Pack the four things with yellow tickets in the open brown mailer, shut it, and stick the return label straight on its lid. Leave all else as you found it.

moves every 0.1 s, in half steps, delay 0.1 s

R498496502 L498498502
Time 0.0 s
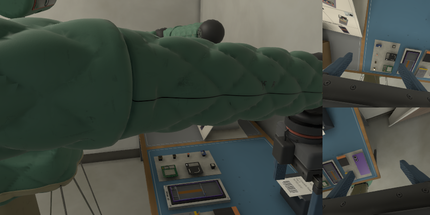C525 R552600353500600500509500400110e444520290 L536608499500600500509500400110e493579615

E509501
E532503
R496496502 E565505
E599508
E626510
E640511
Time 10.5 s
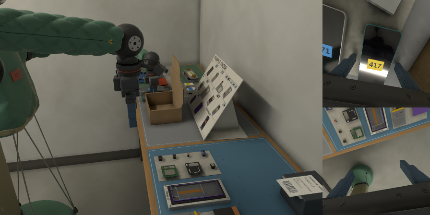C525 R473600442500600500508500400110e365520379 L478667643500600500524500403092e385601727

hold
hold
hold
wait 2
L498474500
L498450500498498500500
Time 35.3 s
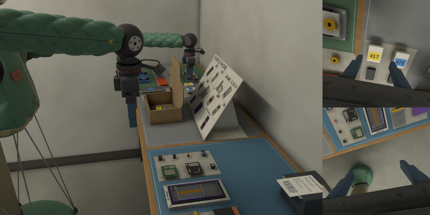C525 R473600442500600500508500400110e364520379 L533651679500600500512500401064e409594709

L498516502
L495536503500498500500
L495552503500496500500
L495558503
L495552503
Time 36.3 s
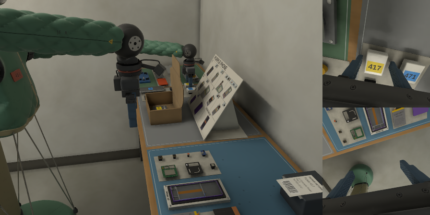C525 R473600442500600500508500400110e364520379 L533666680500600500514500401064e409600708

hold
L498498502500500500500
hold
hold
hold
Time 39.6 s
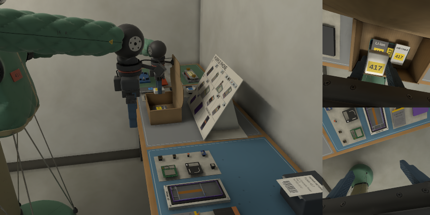C525 R473600442500600500508500400110e365520379 L488644602500600500514500401043e414596704

hold
hold
L500516502
L500540502
L498564502
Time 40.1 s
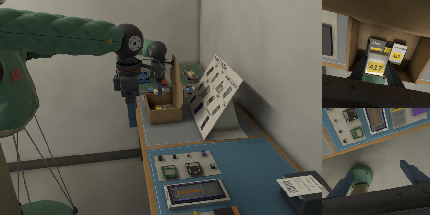C525 R473600442500600500508500400110e365520379 L488645600500600500514500401043e414597703

L496574501
L495566503
L497546504
L498532502
L498522500500500498512
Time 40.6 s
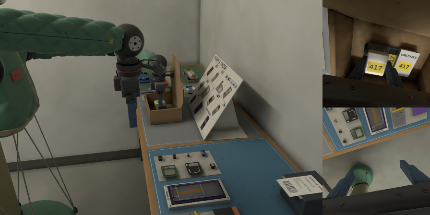C525 R473600442500600500508500400110e365520379 L488662601500600500514500401043e413604703

L498512502
L498502502500500500500
hold
hold
hold
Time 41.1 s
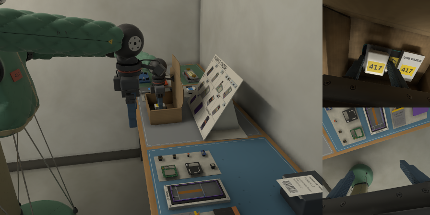C525 R473600442500600500508500400110e365520379 L488665600500600500514500401055e413606702

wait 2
R496496499
R495494495
R495494493500500498500
R495494493500502498500
R494494491502502498500e506496503
R492494488502502498500
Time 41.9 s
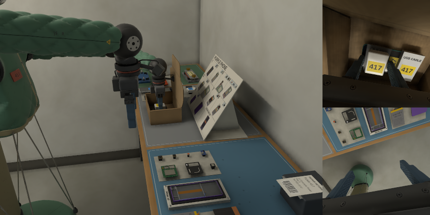C525 R472600441501600501507501400110e363521378 L488665600500600500514500401055e413606702

R492494486
R491494484500502498500e498502500
R491494482501502496500e496502499 L500498502
R489494482503502496500e495506495
R489494482503502496500e495506495
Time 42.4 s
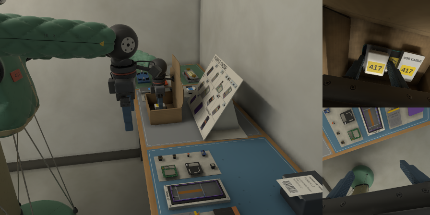C525 R471599436503600502506502400110e359522376 L488665600500600500514500401055e413606702

R489496480503502496500e493506495
R490496478503502496500e489510492
R490496478503502496500e491510492
R488498477505502497500e489512492
R487498479505502495500e487514492
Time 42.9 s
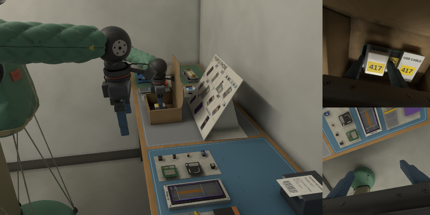C525 R469599430506600505504505400110e353526372 L488665600500600500514500401055e413606702

R487498479505502495500e488516490
R485500479505502495500e490518490
R485502479505502497500e490520490
R487504481505502495500e490524490
R489502482505502495500e490524490
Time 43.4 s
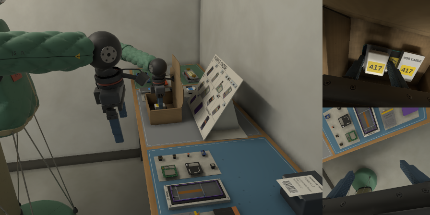C525 R466600425510599510503510401110e345533368 L488665600500600500514500401055e413606702

R489504484505500495500e490524490
R488506486507500495500e492526490
R490508488507500495500
R490508490507500495500
R491512494507498493500
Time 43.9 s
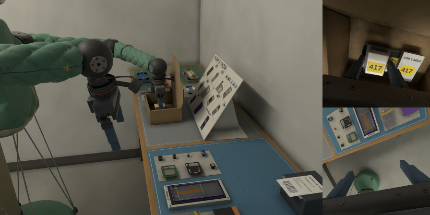C525 R465602421515598516503516401110e339542364 L488665600500600500514500401055e413606702

R492512497507498493500
R494512501507498493500e500544490
R495512505507496495500e504552489
R496514509507496495500e506562487
R500514512507496493500e510568488
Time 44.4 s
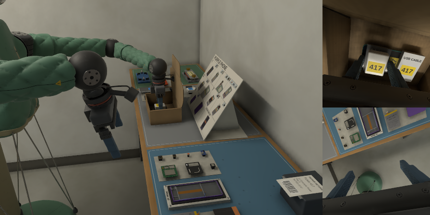C525 R464606420519595523507522403110e335551361 L488665600500600500514500401055e413606702

R503514517509494494500e514572488
R504514521509492494500e518580489
R506512525507492493500e526580492
R509510532507492493500e528584493
R510510536507492493500e533582496
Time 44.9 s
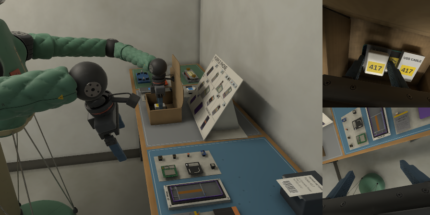C525 R466611425523592531513529405110e336563359 L488665600500600500514500401055e413606702

R513508539508490491500e537580496
R515506541508490491500
R516504546508490491500
R515504551505490493500e548572505
R517500554506488491500e554568508
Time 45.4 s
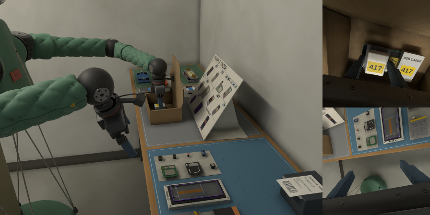C525 R471614436526588540524534409110e342576359 L488665600500600500514500401055e413606702

R518496556506488491500e553558510
R518494560506486491500e557550512
R517492562504486491500e558544514
R517494564501486492500e564542518
R515498566501486496500e569538521
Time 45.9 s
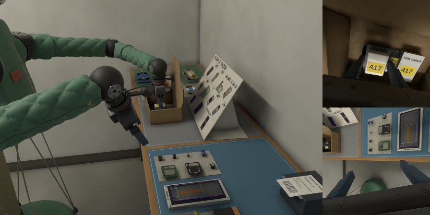C525 R476613450528584546537535414110e352587361 L488665600500600500514500401055e413606702

R515502566498488498500e571536523
R513502565498488498500e571530525
R511502565496486497500e570526527
R511498565494486497500e570520527
R510496567494488499500e574512529
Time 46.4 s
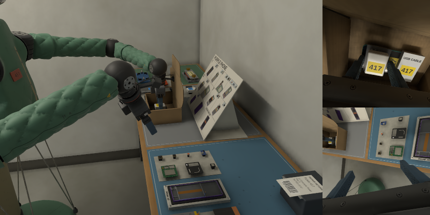C525 R480614467524585548548533418110e367594365 L488665600500600500514500401055e413606702

R509496565492488499500e574506531
R507498564490488500500e575502534
R505498562488488500500e571500533
R506496560488488500500e571496535
R504494560488488498500e567490534
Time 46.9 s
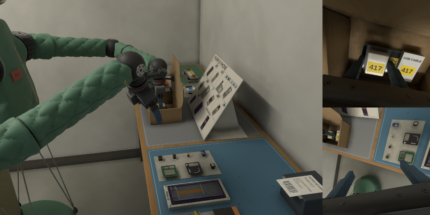C525 R483615483519588543556526422110e383594372 L488665601500600500514500401055e413606702

R504492558486488498500e565486534
R502490555486490498500e566480538
R503490551486490498500e564480540
R501490549486490498500e560478539
R502488545485490495500e554474536
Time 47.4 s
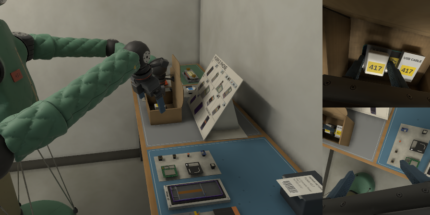C525 R484614497517593534564516425110e398589380 L488665601500600500514500401055e413606702

R500488543485492495500e552470538
R499488540485492495500e550470537
R499486538484492497500e550468537
R500488535485494495500e546470539 Le505510495
R502482533487494496500e542462538
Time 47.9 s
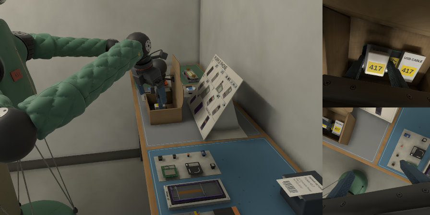C525 R485611507518596522570503429110e409580388 L488665601500600500514500401055e413606702

R499486528487494496500e536466535
R499484526485494495500e536466535
R500484524485496493500e534468535
R498484522487496494500e532466536
R499488518487496496500e527474529
